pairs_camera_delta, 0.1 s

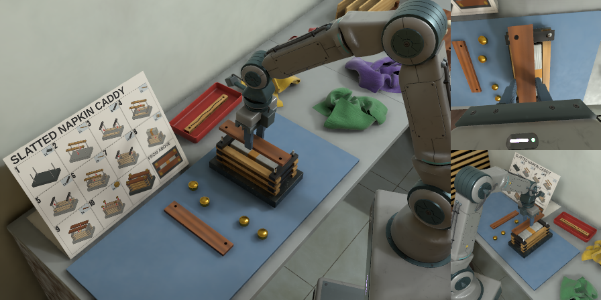R 76 -28 1297, -1 69 72, 64 -55 54, 39. Base. Camera 1091, 0 -68 -73

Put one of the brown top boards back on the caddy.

position x=+1 y=+1 z=+4 rotation rx=+0.1 ry=+0.1 rz=-0.1 grip=-39 | base forward=+0 left=+0 turn_left=+0.0
